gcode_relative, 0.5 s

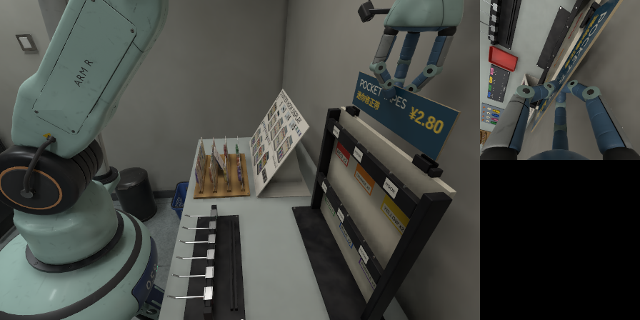R 561 34 418, 0 0 -100, 100 -4 0, 0, tips 0 -9 146, 6 4 145, -5 4 146. Base. Camera 278 -341 530, 4 85 -53, 100 -6 -2

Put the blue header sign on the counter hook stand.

G91 G1 X0.4 Y0.2 Z-17.1 A-0.1 B0.4 C0.7 S23.2
